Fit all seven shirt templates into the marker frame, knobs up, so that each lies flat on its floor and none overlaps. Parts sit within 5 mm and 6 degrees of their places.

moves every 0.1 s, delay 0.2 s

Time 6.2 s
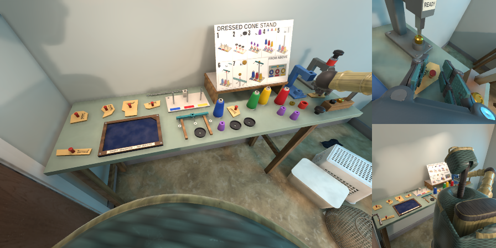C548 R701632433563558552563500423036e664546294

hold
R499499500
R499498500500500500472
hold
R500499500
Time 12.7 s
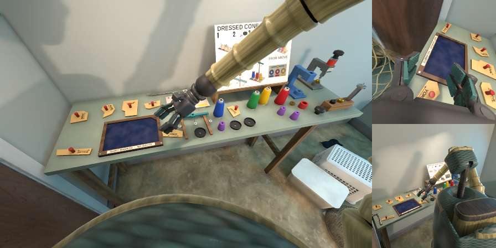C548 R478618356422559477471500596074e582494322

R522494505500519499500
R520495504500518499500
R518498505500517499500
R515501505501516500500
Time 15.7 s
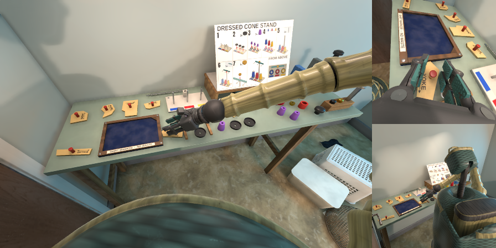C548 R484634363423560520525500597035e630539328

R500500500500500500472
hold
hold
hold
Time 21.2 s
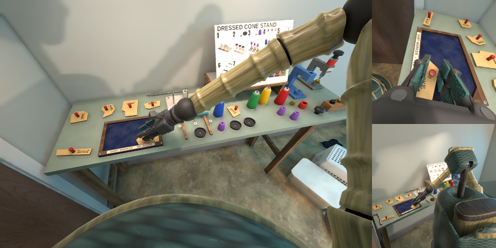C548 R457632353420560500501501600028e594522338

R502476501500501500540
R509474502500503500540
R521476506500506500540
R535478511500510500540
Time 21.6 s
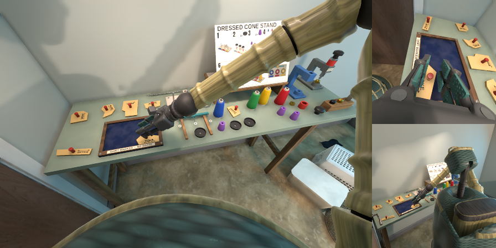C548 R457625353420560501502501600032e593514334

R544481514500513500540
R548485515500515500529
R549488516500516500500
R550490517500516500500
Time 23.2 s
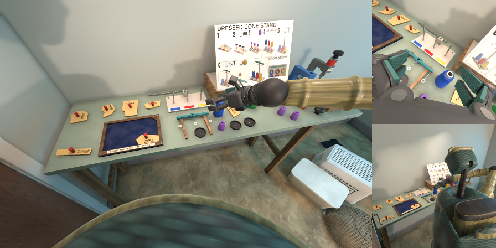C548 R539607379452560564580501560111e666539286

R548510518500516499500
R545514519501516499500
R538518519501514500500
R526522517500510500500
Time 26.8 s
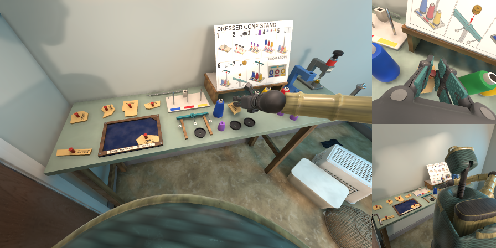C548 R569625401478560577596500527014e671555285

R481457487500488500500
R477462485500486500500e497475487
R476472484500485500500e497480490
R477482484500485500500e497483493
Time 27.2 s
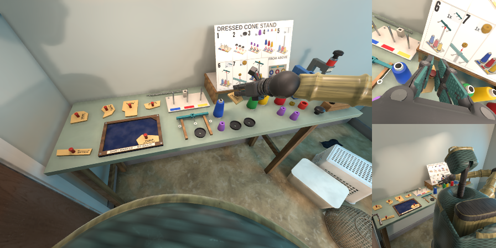C548 R563606397468560573592500539014e670542280

R477490484500487500500e496488498
R478496484499491500500e497493501
R482498487499495500500
R487499491
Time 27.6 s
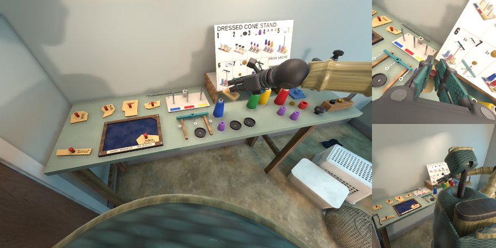C548 R553597390454560566582500557014e669535277

R493500495500499500500
hold
hold
B500500501
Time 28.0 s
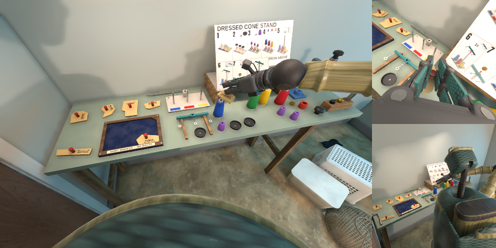C548 R548596386451561563579500561014e668533278

B500500508
B500500522
R498500501 B500500538
B500500551
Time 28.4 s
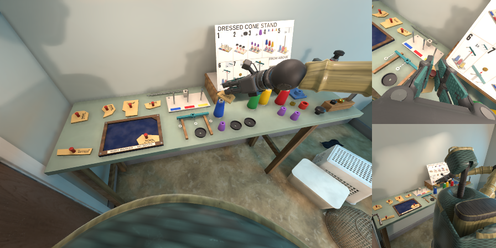C548 R548596386451560563579500561014e668534278

R497500501 B500500561
B500500568
B500500571
B500500570
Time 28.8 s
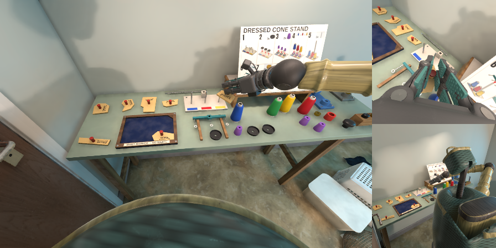C548 R547596386451561563579500561014e668533278

B500500563
B500500556
R500499499 B500500544
B500500528
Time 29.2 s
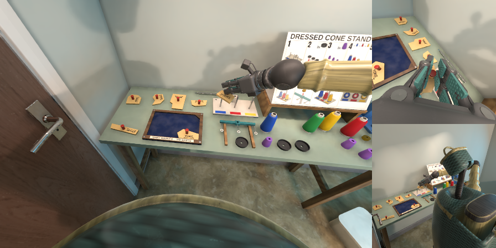C548 R547596386451561563579500561014e668533278

R501499499 B500500513
R502499499
hold
hold
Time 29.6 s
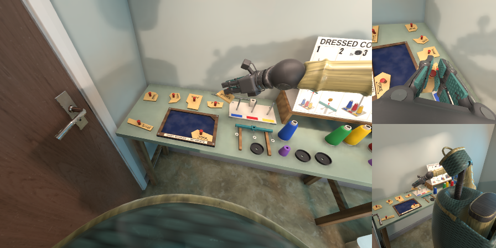C548 R547596386451561563579500561014e668533278

hold
R489503493500499500500
R479508485500497500500
R474514482500492500500
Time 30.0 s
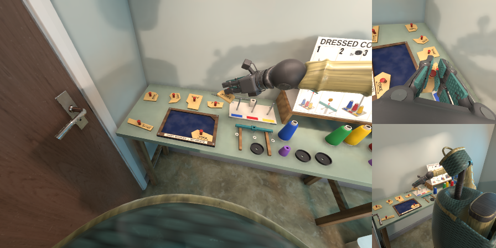C548 R548596386451561563579500561014e668533278

R472520480500486500500
R473525480500483500500
R473530480500482500500
R475535482500483500500e489502521
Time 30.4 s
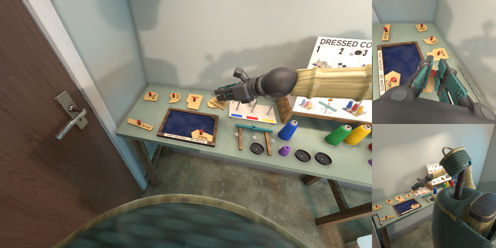C548 R538602379444561557571500570014e666534282

R480539485499486500500e490507523
R488538491499491500500e494514520
R493534495500495500500e498520516
R496525497e502521510
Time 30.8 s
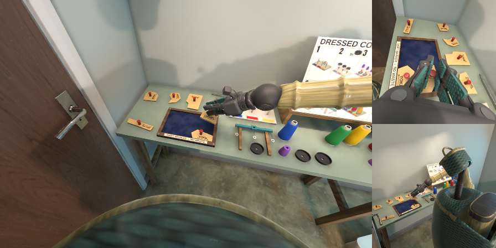C548 R527616371433561542553500585014e662535291

R499517499
R500509500
hold
hold
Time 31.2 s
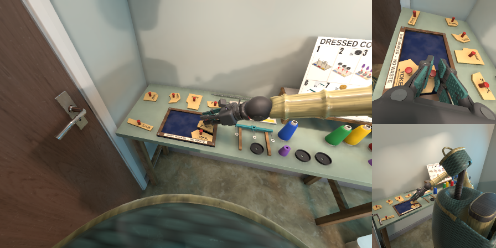C548 R526628370431561539549500587014e662543296

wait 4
R500500500
hold
hold
hold
R500500500500500501500
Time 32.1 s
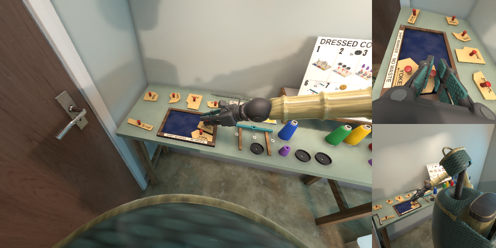C548 R526629370431561539549500587014e662544296

hold
R500502501500500501500
R500504501500500501500
R500505500
R500504499
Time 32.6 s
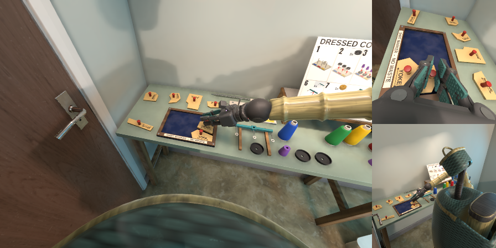C548 R526629371430560539549501587014e662545296

R500504499
R500504498
R500503498
R500502498
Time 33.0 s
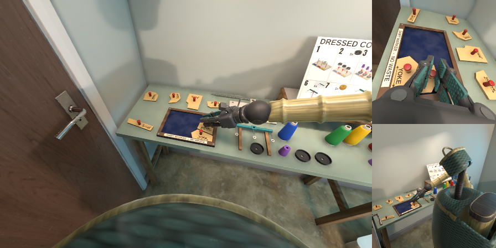C548 R526631370430559539549501587014e663548296

R500501498
hold
hold
hold
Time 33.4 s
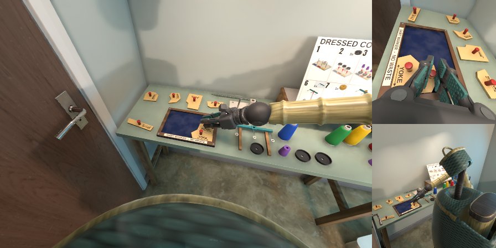C548 R526632369430559539549501587014e664549296

R499500500500500500514
hold
R500500500
R500500500
R500493500
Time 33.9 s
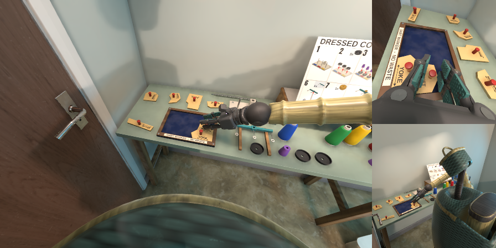C548 R526632369430559539549501587028e664550296

R499482500
R497474503499502499540
R495473508498506497540
R490477515497512495540
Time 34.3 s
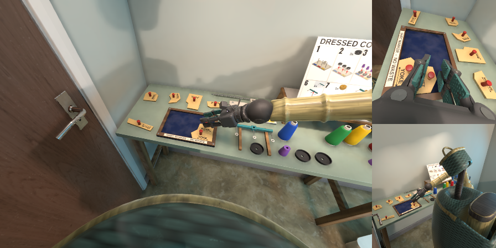C548 R526627369430559539549501587028e663545295

R484482522496519495540
R480485527497524495540
R477486528497526496527
R475488527498527497500
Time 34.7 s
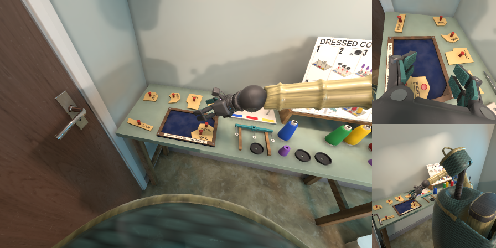C548 R521618377443566549567501575096e659543300

R474490527498527499500
R473493526499527499500
R473494525500527499500
R472496524501527500500
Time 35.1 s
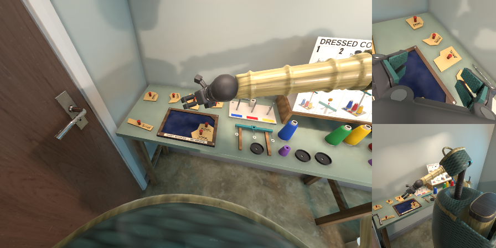C548 R511614388468570564590501543112e643541317

R474499524502527500500
R475501523502527500500
R475502523502527499500
R475503523503527499500
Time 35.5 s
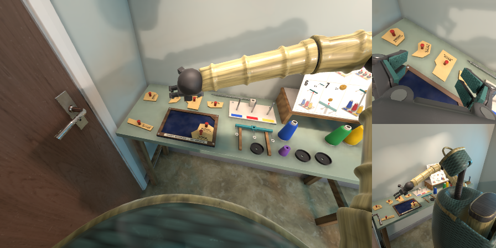C548 R500612399496570572600501505112e618538334

R475505523504527499500
R476506523504527498500
R476507523504527498500
R476507522504526497500
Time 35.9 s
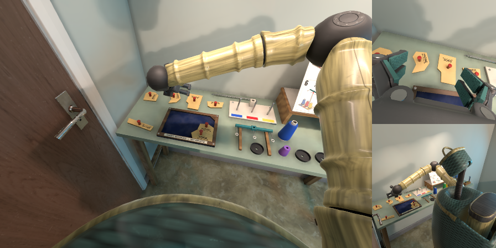C548 R490614409526567570594501465112e591538346

R477507520504525497500
R480506518504522497500e439504503
R485507516503518497500e445499499
R490507512502512497500e462506500
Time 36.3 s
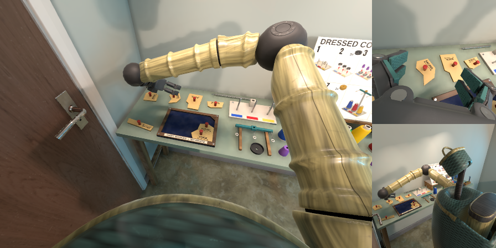C548 R480617418553562558574500432112e563544353

R498511509501507498500e481512502
R503509507501503500500
R502503503
hold
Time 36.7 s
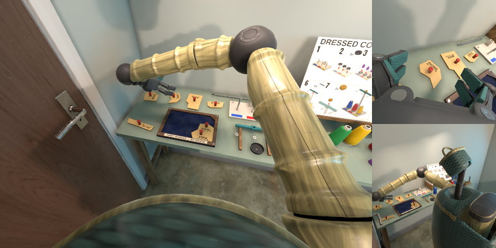C548 R477620423564559549561499421112e546547353

hold
hold
R501500500
hold
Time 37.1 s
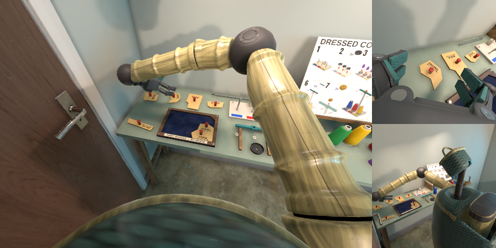C548 R477621423564559550561500421112e546547353

hold
hold
R505509504500500500460
R510519508500500500460
R513524510500500500460
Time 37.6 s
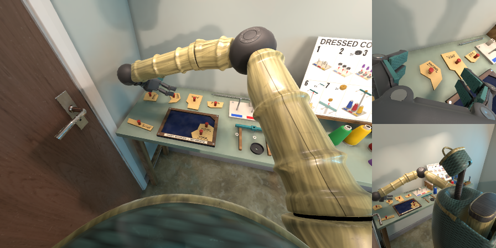C548 R477621423564559550561500421112e546547353

R511523509500500500460
R508518507500500500460
R506513505500500500464
R504507503
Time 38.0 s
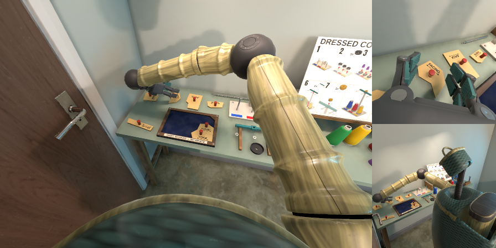C548 R482630427564559549561500421071e548552354

R502503501
hold
hold
R500499500500500500472
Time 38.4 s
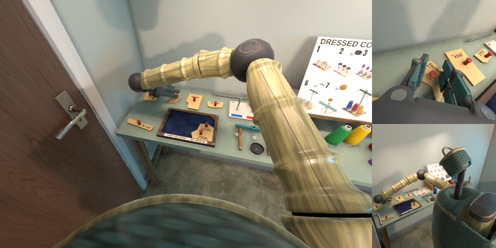C548 R484634429564559549561500421035e549555355

hold
hold
R499500499
hold
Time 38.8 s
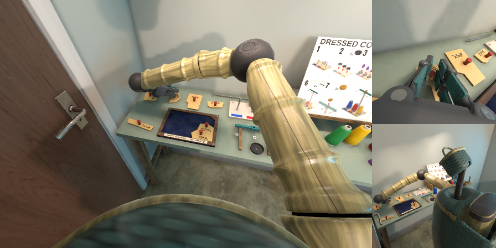C548 R484634429564559549561500421015e549555355

hold
R500500500
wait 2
R501487499
R502474497500498500500
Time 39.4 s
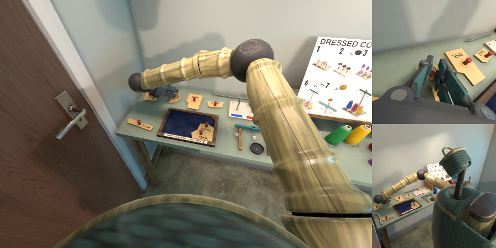C548 R484634429564559549561500421014e549555355

R509465489500493500500
R518466481500486500500
R527472472500480500500
R532481466499476500500
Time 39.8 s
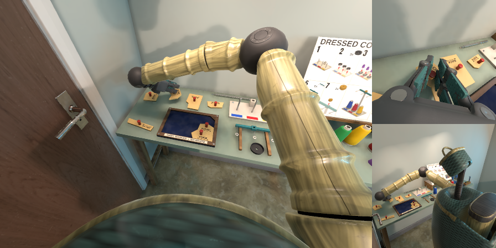C548 R486623425560559555567500426014e554548354

R534488462499474500500
R534491461499473500500
R535494460499473500500
R535497460499473500500
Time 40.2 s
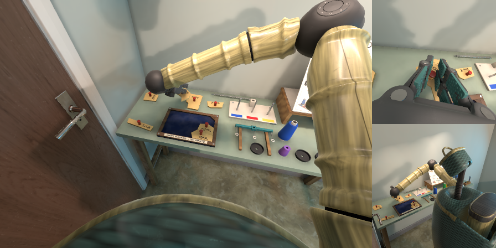C548 R500615411537559572589500455014e581532346

R535500460499473500500
R534503460499474500500
R533510462499475500500
R530517465500476499500
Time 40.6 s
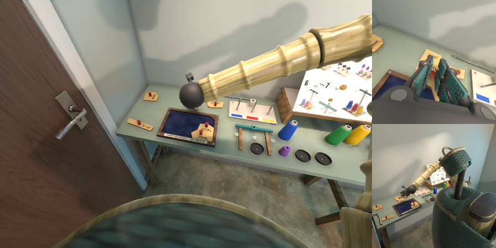C548 R514614394506559581600500493014e613526332

R522524474500482500500
R513528483499489500500
R505526493499494500500
R502520497
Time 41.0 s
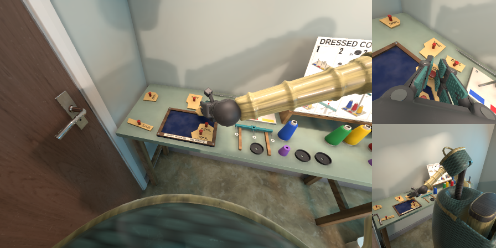C548 R525622381482559579597500522014e639533317

R501510499
hold
hold
R499500500
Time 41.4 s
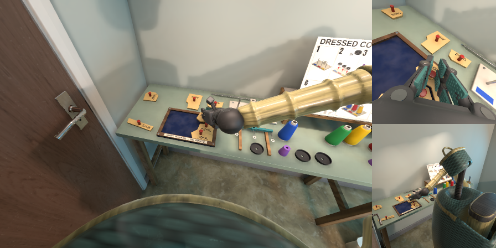C548 R526628380479559578597500526014e643539316

hold
hold
hold
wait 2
R499500500
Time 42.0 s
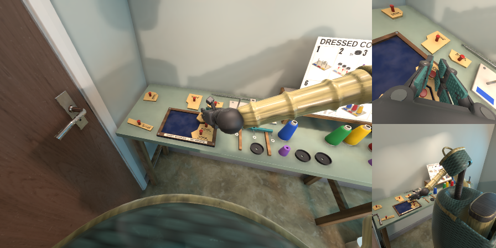C548 R526629380479559578597500526014e643539316

R498501500
R498502500
R499503500
R500504500
R500505499
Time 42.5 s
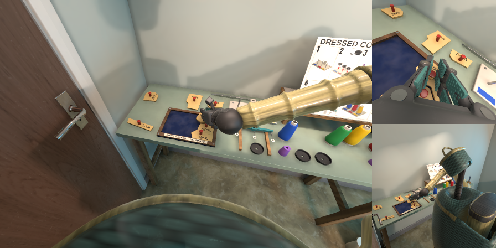C548 R526629380479559578597500526014e643540317

R500505499
R500504500
R501503500
R501502500
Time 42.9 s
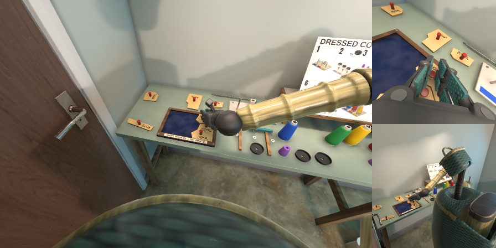C548 R526631380479559578597500526014e643541318

hold
R500501500
hold
hold
R500500500500500500513
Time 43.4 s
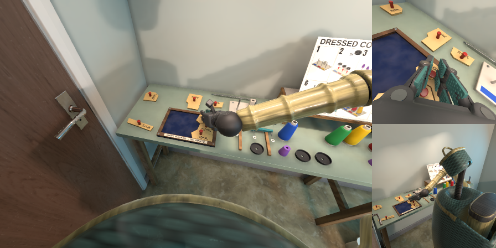C548 R526632380479559578597500526014e643542318

hold
hold
hold
R499498500
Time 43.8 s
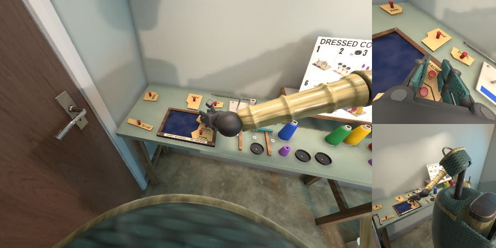C548 R526632380479559578597500526028e643542318

R499489500
R500477500500500500540
R503469501500500500540
R508467504500500500540
R518472514500501500539
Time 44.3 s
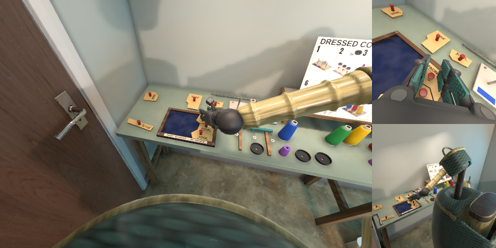C548 R526628380479559578597500526031e643539316

R527479525
R534487532500501499500
R534495533
R525505531501501500500
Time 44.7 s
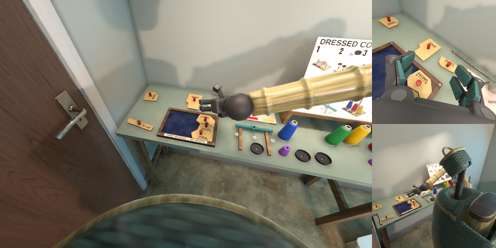C548 R533616386480559578597500525090e649531307

R516513527
R507517520
R501514512
R499508505
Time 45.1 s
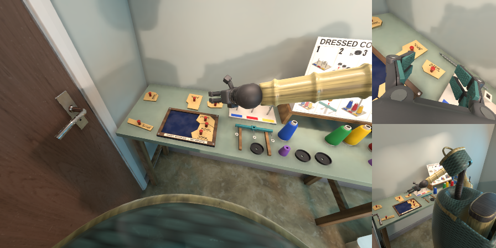C548 R545617399480559579597500524090e653533303

R499502501
R499500500
R498500500
hold
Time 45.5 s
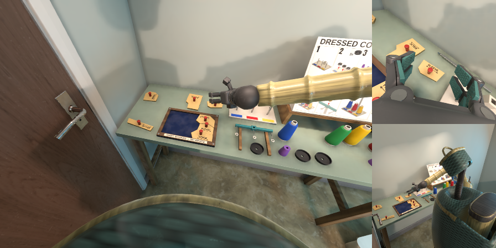C548 R545621402481558579597500524090e652536305

hold
hold
R497509505500500500460
R495518511500500500460
R494524514500500500460
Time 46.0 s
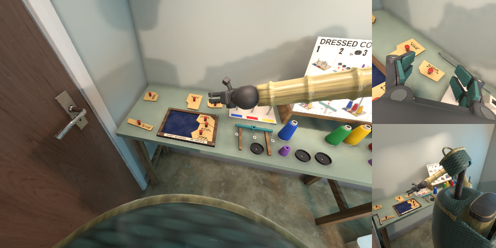C548 R545621402481558579597500524090e652536306

R495523514500500500460
R496518511500500500481
R497513508
R498507504
